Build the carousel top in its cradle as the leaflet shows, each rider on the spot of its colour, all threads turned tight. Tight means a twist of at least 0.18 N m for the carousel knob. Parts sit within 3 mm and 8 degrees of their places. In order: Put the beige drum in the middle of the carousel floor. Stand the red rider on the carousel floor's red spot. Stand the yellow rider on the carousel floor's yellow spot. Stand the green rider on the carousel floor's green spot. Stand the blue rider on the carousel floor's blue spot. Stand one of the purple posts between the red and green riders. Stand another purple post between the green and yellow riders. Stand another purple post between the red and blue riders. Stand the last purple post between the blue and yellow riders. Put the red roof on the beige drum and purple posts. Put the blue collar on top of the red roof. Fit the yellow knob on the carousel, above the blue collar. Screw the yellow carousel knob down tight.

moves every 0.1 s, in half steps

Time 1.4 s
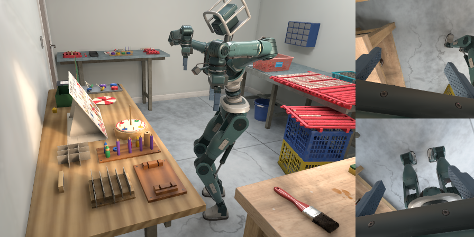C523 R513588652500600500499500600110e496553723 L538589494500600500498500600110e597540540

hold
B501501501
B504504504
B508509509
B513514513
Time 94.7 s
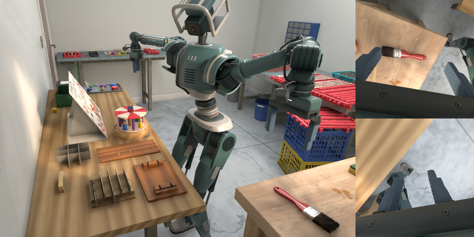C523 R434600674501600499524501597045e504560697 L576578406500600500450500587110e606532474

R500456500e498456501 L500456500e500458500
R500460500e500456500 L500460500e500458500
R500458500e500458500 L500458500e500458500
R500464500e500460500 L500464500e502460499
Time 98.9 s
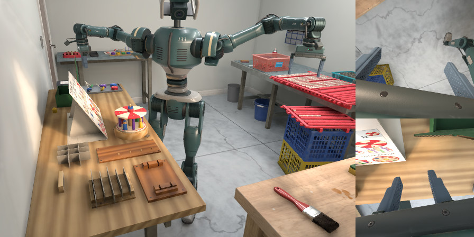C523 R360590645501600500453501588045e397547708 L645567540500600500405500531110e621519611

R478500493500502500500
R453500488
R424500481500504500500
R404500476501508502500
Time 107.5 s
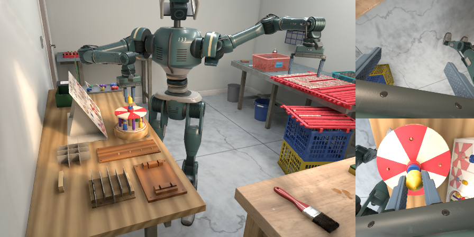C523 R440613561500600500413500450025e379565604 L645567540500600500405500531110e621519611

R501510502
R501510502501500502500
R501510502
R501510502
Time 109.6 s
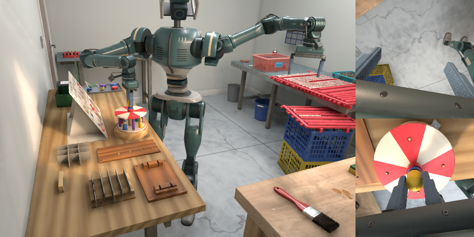C523 R441617562501600500465500594025e379570605 L645567540500600500405500531110e621519611

R500502500500608500500
R500502500500608500500
R500502500500608500500
R500502500500608500500
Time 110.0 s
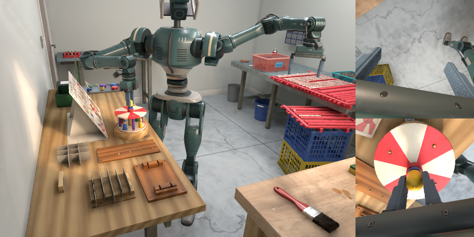C523 R441617562501600500541500591025e380573605 L645567540500600500405500531110e621519611

R500502500500608500500
R500502500500608500500e501506502
R500502500501608502500
R500502500500608500500
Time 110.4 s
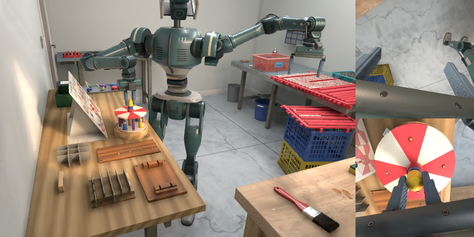C523 R440618562500600500593500536025e380574605 L645567540500600500405500531110e621519611

R500502500500608500500
R500502500500606500500
R500502500500606500500
R500502500500606500500e499492498
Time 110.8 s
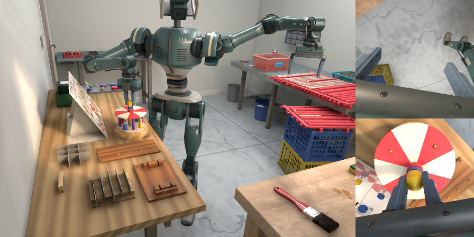C523 R440618562500600499592500461025e381577606 L645567540500600500405500531110e621519611

R500502500500608500500
R500502500500608500500e501496497
R500502500500610500500
R500502500500608500500
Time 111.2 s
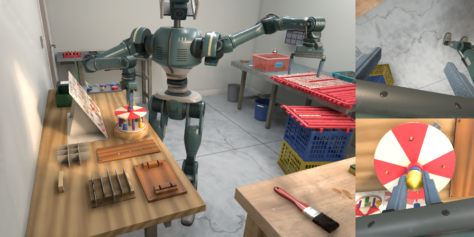C523 R440618562499600500538500407025e381577605 L645567540500600500405500531110e621519611

R500500500500606500500
R502500499500594500510
R502500499500522500500
R500500500500444500500
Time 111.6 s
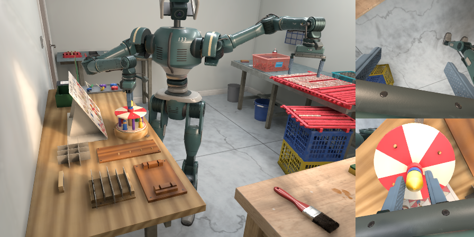C523 R440618562499600500502500400035e382579605 L645567540500600500405500531110e621519611

R498500501500402500500
R500500500500394500500
R500500500500394500500
R500498500500392500500
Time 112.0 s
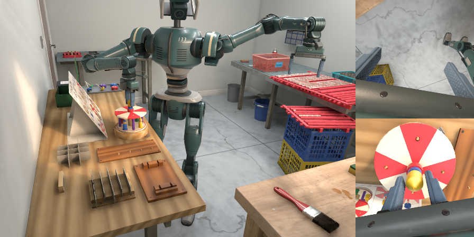C523 R440618562500600499570500429035e381576605 L645567540500600500405500531110e621519611

R500498500500392500500
R500500500500392500500
R500500500500392500500
R500500500500392500500
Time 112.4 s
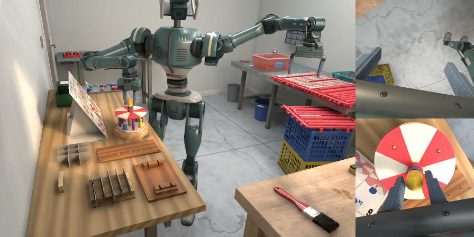C523 R440618562500600499600500499035e380574605 L645567540500600500405500531110e621519611

R500500500500392500500
R500500500500394500500
R500500500500394500500
R500500500502392499500
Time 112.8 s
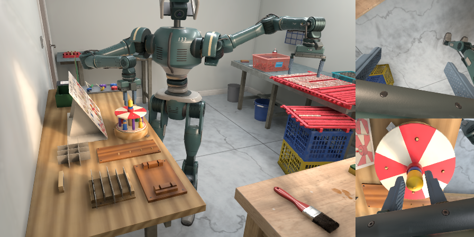C523 R440618562500600499573500569035e380572605 L645567540500600500405500531110e621519611

R500500500502392499500
R500500500500394500500
R500500500500392500500
R500500500500392500500
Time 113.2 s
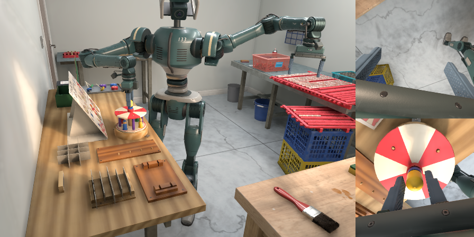C523 R440618562500600500503500600035e379570605 L645567540500600500405500531110e621519611

R500500500500394500500
R500500500500394500500
R500500500500394500500
R500500500500394500500
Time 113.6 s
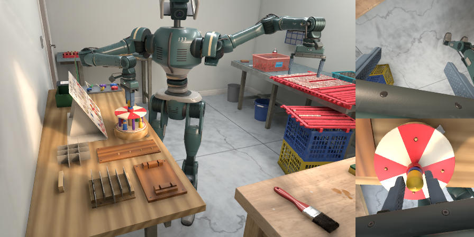C523 R440618562500600500433500575035e379568604 L645567540500600500405500531110e621519611

R500500500502392499500e496486500
R500500500502392499500
R498500501500394500500
R500500500500400500500
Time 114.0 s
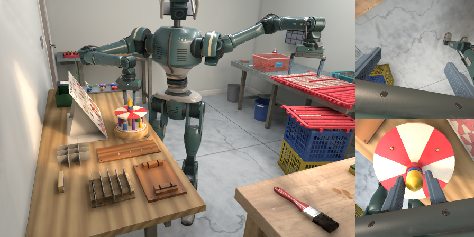C523 R440618562500600500400500507035e379566604 L645567540500600500405500531110e621519611

R500500500500434500500
hold
hold
R500500500500500500465
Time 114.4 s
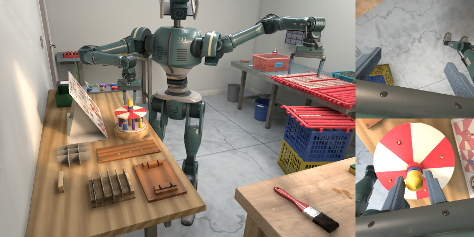C523 R440618562500600501401500487035e379565604 L645567540500600500405500531110e621519611

hold
hold
hold
hold
hold
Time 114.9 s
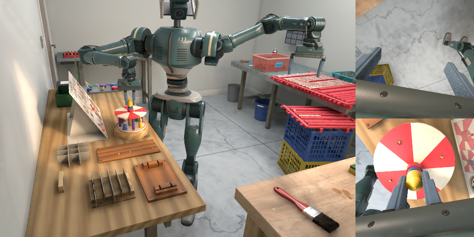C523 R440618562500600501401500487025e379565604 L645567540500600500405500531110e621519611

R500500500500544500500
R500502500500586500500
R500502500500606500500
R500502500500606500500
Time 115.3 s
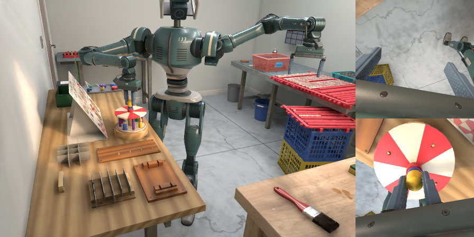C523 R440618562500600501410500544025e379566604 L645567540500600500405500531110e621519611

R500502500500608500500e502502499
R500502500500608500500
R500502500500608500500
R500502500500608500500
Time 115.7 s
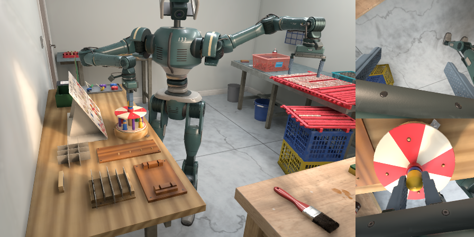C523 R440618562501600500467500594025e379567604 L645567540500600500405500531110e621519611

R500502500500606500500
R500502500500608500500
R500502500501608502500
R500502500501606502500
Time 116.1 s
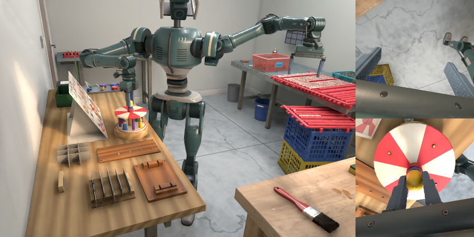C523 R440618562500600500542500591025e379570605 L645567540500600500405500531110e621519611

R500502500500606500500
R500502500500608500500
R500502500500608500500
R500502500500608500500
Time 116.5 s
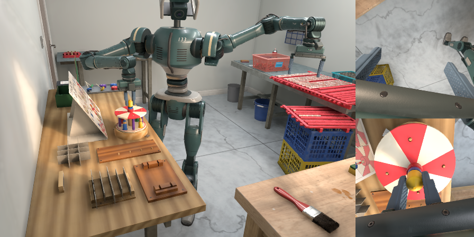C523 R440618562500600500594500535025e380573605 L645567540500600500405500531110e621519611

R500502500500608500500e503508501
R500502500500608500500
R500502500500608500500
R500502500500606500500
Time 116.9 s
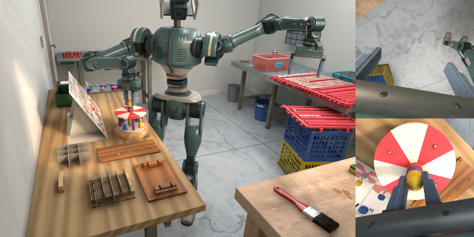C523 R440618562500600499592500460025e380575605 L645567540500600500405500531110e621519611

R500502500500608500500
R500502500500608500500
R500502500500608500500
R500502500500608500500e504510500
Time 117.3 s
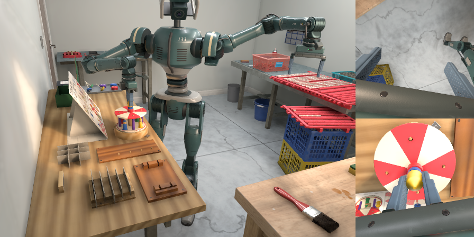C523 R440618562500600500537500407025e381578606 L645567540500600500405500531110e621519611

R500502500500606500500
R502502499500592500510
R502502499500522500500
R500500500500444500500
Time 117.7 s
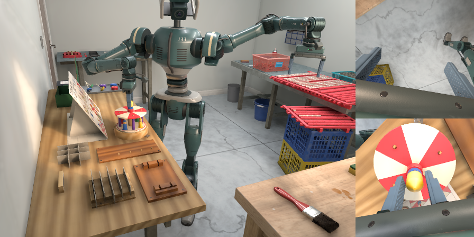C523 R440618562500600500500500400035e382580606 L645567540500600500405500531110e621519611

R498498501500400500500
R500498500500392500500
R500500500500394500500
R500500500500394500500
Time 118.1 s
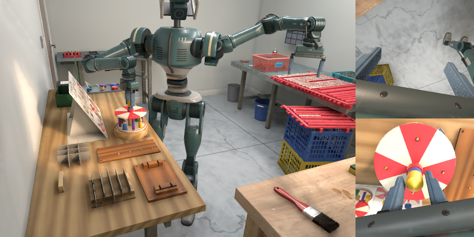C523 R440618562500600500569500428035e381577606 L645567540500600500405500531110e621519611

R500498500500392500500
R500498500500392500500
R500500500500392500500
R500500500500392500500
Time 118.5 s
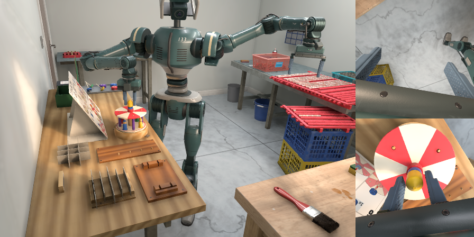C523 R440618562500600500600500498035e380574605 L645567540500600500405500531110e621519611

R500500500500392500500
R500500500500394500500
R500500500500394500500
R500500500500394500500
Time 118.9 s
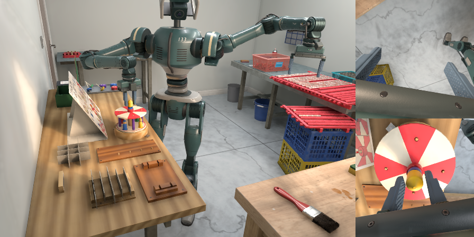C523 R440618562500600500574500568035e380572605 L645567540500600500405500531110e621519611

R500500500500392500500
R500500500500394500500
R500500500502394499500
R500500500502392499500
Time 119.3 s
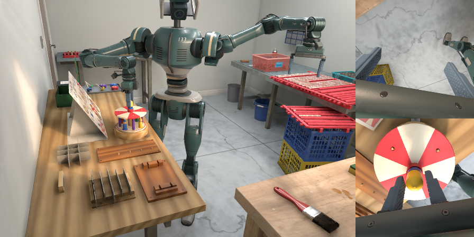C523 R440618562500600500506500600035e379570605 L645567540500600500405500531110e621519611

R500500500500392500500e498484496
R500500500500394500500
R500500500500394500500
R500500500499394498500
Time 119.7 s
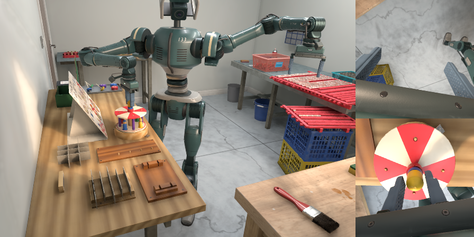C523 R440618562500600500435500576035e379567604 L645567540500600500405500531110e621519611

R500500500500392500500
R500500500500392500500
R500500500500394500500
R500500500500400500500
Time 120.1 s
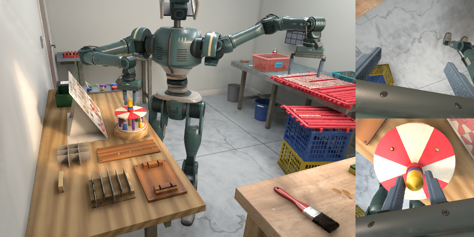C523 R440618562500600500400500508035e379566604 L645567540500600500405500531110e621519611

R500500500500436500500
hold
R500500500500496500500
R498500501500500500465
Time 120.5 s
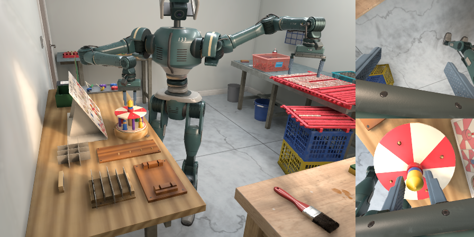C523 R440618562500600500401500489035e379565604 L645567540500600500405500531110e621519611

hold
hold
hold
hold
hold
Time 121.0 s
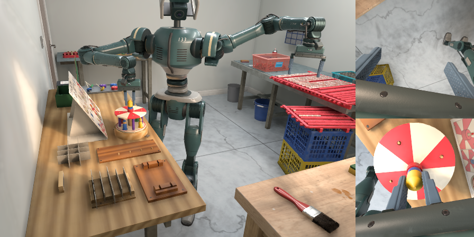C523 R440618562500600500401500489026e379565604 L645567540500600500405500531110e621519611

R500502500500542500500
R500502500500586500500
R500502500500606500500
R500502500500608500500e504502498
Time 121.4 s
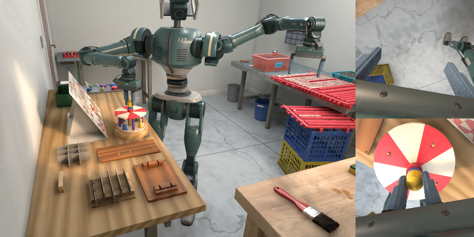C523 R440618562500600500411500545026e379567604 L645567540500600500405500531110e621519611

R500504500500608500500
R500504500500608500500
R500504500502606499500
R500504500500606500500
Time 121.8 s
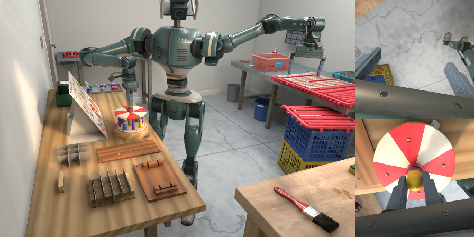C523 R440618562501600500468500595026e379568605 L645567540500600500405500531110e621519611

R500502500500608500500
R500502500500606500500
R500502500500606500500
R500502500500608500500
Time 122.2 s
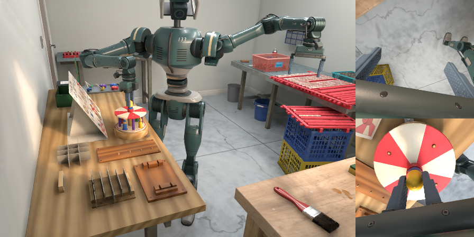C523 R440618562500600500543500590026e379570605 L645567540500600500405500531110e621519611

R500502500500606500500
R500502500500608500500e501508502
R500502500500608500500
R500502500500606500500
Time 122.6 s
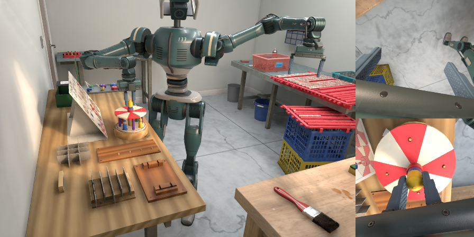C523 R440618562500600500594500535026e380572605 L645567540500600500405500531110e621519611

R500502500500608500500
R500502500500606500500
R500502500500606500500
R500502500500606500500
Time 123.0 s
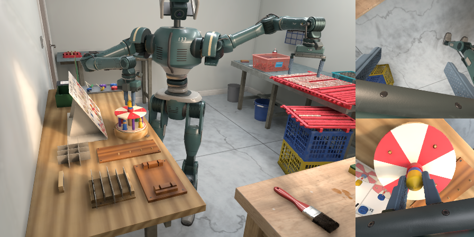C523 R440618562500600500591500460026e380575606 L645567540500600500405500531110e621519611

R500502500500608500500e503508501
R502502499500608500500
R502502499500608500500
R502502499500608500500
